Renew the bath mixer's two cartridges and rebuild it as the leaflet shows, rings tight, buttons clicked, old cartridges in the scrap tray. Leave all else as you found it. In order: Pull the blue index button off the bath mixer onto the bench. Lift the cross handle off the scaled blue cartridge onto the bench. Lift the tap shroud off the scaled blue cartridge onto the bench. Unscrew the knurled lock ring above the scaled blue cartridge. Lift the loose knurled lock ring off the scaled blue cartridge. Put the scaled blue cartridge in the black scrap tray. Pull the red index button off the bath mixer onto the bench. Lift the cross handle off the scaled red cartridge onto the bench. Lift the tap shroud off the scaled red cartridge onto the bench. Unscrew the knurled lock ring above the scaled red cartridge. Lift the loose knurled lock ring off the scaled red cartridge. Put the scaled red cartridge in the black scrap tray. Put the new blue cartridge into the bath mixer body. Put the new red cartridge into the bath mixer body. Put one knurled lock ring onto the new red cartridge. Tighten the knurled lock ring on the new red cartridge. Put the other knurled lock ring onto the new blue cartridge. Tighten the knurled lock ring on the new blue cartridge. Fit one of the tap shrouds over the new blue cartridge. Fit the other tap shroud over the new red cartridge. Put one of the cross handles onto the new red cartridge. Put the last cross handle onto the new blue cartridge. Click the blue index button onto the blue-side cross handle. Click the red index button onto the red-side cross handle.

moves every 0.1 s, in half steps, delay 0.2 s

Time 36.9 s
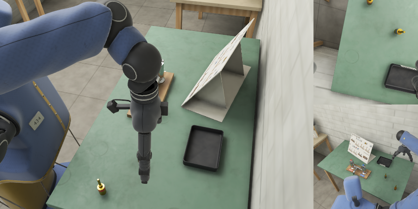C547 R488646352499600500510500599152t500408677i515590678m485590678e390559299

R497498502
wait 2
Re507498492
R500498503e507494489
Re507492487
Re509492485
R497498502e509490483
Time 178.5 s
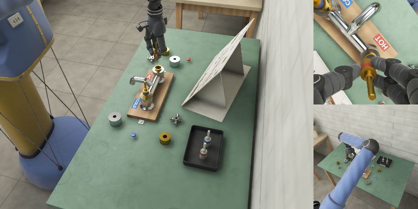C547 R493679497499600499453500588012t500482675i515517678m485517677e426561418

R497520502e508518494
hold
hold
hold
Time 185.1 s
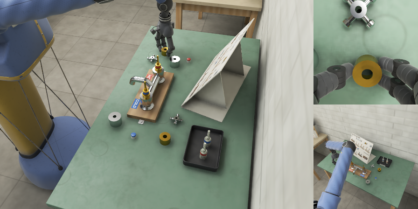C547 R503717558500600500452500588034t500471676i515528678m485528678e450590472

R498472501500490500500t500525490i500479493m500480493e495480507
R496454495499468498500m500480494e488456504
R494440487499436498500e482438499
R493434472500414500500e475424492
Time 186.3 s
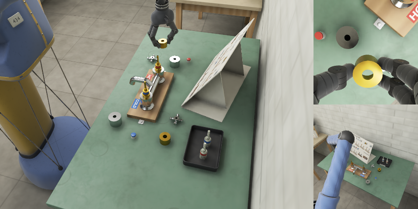C547 R499689536500600500412500452032t500473675i515528677m485527677e432549463

R488456440497404500500e455438495
R488458440500404500500e453440496
R487458439500402500500e454446493
R486460437498404501500e455450498
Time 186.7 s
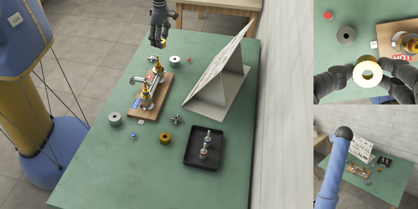C547 R497680522500600500468500405032t500473675i515528677m485527677e421534460

R487464439498406501500e458454502
R488468440499410498500e461458503
R488472440499414498500e466468496
R490482449498428501500e483488478
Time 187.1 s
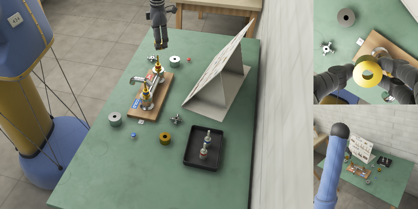C547 R494672508500600500539500408032t500473675i515528677m485527677e410522460

R494502467498458501500e506512462
R496514482498482501500e517522466
hold
R497498502
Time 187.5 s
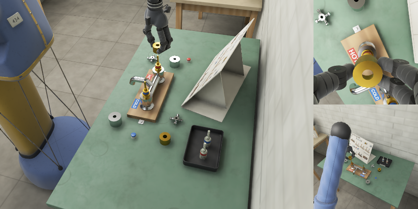C547 R493672499500600500570500428032t500473675i515528677m485527677e409522453

hold
hold
hold
hold
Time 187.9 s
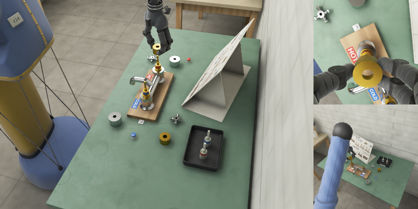C547 R492672499500600500570500428032t500473675i515528677m485527677e409522453

R498500501
hold
hold
hold
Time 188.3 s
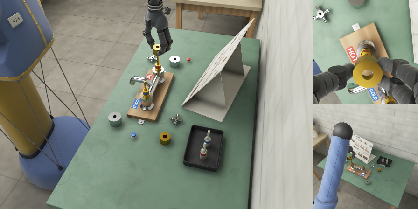C547 R493673499500600500570500428032t500473675i515528677m485527677e409522453

R498512504e518522481
R498528504e531540462
R498546501e539550462
R498556501
R498558504
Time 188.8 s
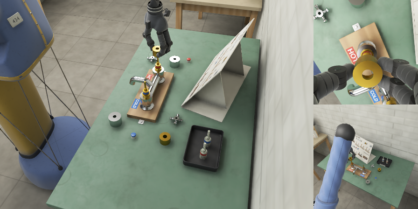C547 R492677499500600500570500428032t500473675i515528677m485527677e414529447

R498552504
R497538502
R497526502
R497518502
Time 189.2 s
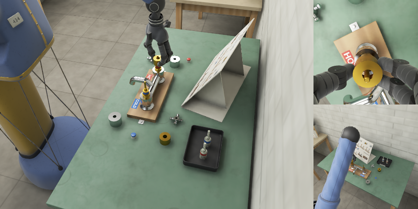C547 R493690499499600500570500428032t500473675i515528677m485527677e420536447

R498514501502506499500
R500506503502544499500
R501502504500584500500
R501502504500600500500e518538465
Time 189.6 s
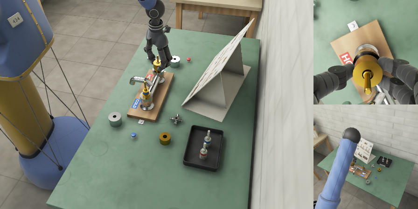C547 R492694499500600500565500424032t500473675i515528677m485527677e422539444

R502502503502602499500
R502502503502604499500
R501500502501604502500e515542465
R501502502501602502500
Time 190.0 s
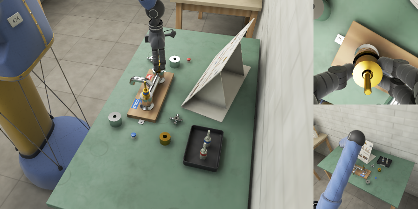C547 R493694499501600500496500400032t500473675i515528677m485527677e425546436

R501502502502600499500
R501500502502600499500e512540467
R500502500502600499500
R500502500500600500500
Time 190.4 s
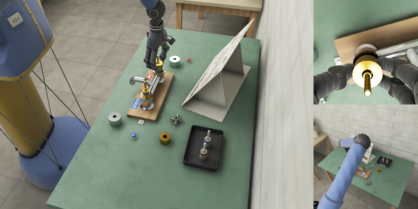C547 R493694499500600500427500431032t500473675i515528677m485527677e427554429

R500500500500600500500e511540476
R499500498502600499500
R499500498502598499500e508538475
R499500498500598500500
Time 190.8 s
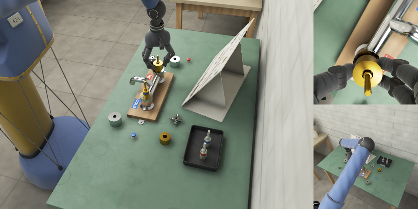C547 R493694499500600500400500501032t500473675i515528677m485527677e429562423

R497500500500600500500e509536483
R497500500500600500500
R497500500500598500500
R496500501500594500500e509534485
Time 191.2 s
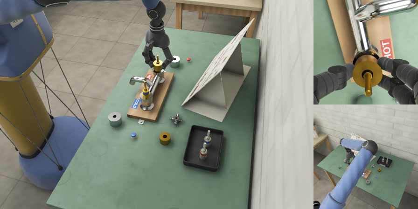C547 R493694499500600500428500569032t500473675i515527677m485527677e430569419

R496500501500594500500
R496500501500594500500e507530489
R496500501498594501500
R494500502498594501500
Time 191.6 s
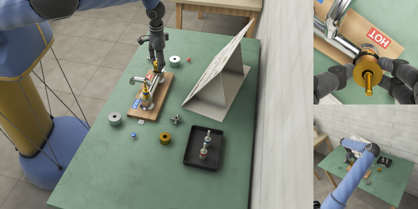C547 R493694498500600501493499600032t500473675i515528677m485527677e431575415

R495500504500594500500i500480494m500480493e508534491
R495500504500594500500
R495500504501594502500e506528495
R497500502501594502500
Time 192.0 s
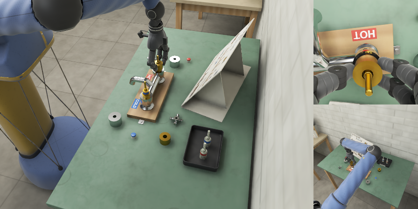C547 R493694498501600500560500580032t500473675i515528677m485527677e432581413

R495500504500594500500
R498500504500582500500e507522499
R498500504500544500500
R497500502500512500500
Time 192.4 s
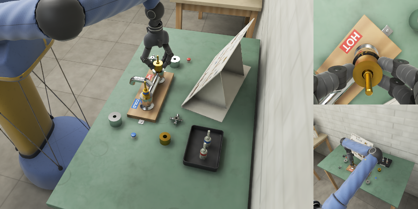C547 R492694499501600500598499521032t500473675i515528677m485527677e433586411

hold
hold
Rt500516494i500487496m500487496e502496506
R497500502498498501500t500504499i500497499m500497499e500486510
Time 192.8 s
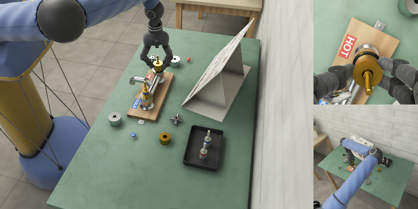C547 R492694499501600500600499508032t500473675i515528677m485527677e433586411

Rt500499500i500501500m500501500e499478511
R500500503500490500500t500498500i500502500m500502500e498482507
R498500501500458500500t500497500i500503500m500503500e498482507
R498500501500424500500t500497500i500503500m500503500
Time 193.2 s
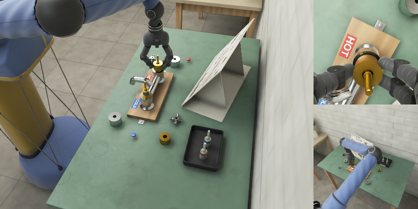C547 R492695499500600500599500512036t500471675i515530678m485529677e432582413

R500496500500408500500e496478508
R500496500500406500500
R498496501500406500500t500498500i500501500m500501500e496474511
R500496500499406498500m500502500
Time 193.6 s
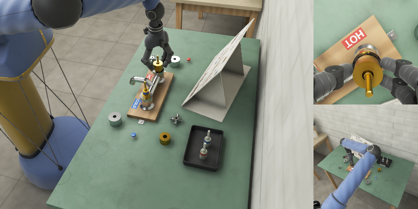C547 R492695498500600500572500569042t500468676i515533678m485532678e431577415

R501496502499408498500t500498501i500501500
R500498503500412500500t500498501e497478515
R501498504500416500500e499486511
R500496503499416498500
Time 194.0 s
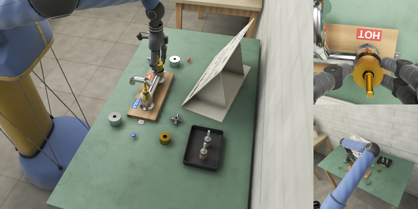C547 R493695498500600500510500600046t500465676i515534678m485534678e430570418

R501496502499410498500
R500496503500404500500
R499498506500402500500
R501498504499402498500e496470524
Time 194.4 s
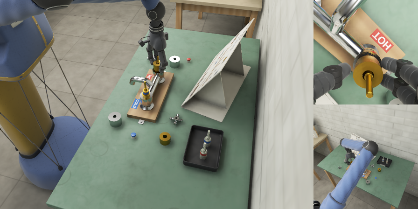C547 R493695498500600501444499583046t500465677i515534678m485534678e429566420

R501496504499402498500
R498496504499402498500
R498498504499404498500e496474524
R498498504500404500500
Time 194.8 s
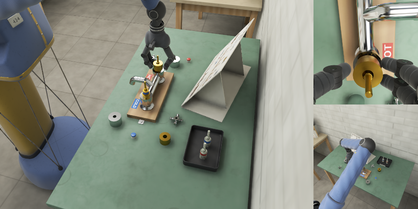C547 R494695499500600500402500521046t500465677i515534678m485534678e428559425

R498496504500402500500e494470528
R497496505499402498500
R497496505499402498500
R497498502500400500500e492472532
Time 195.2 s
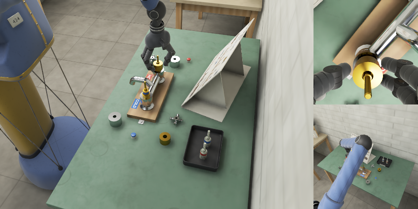C547 R493695499500600500414500449046t500465677i515534678m485534678e426551432

R498496504500398500500
R497496505500398500500
R495496504500398500500
R496496501499398498500e491470537
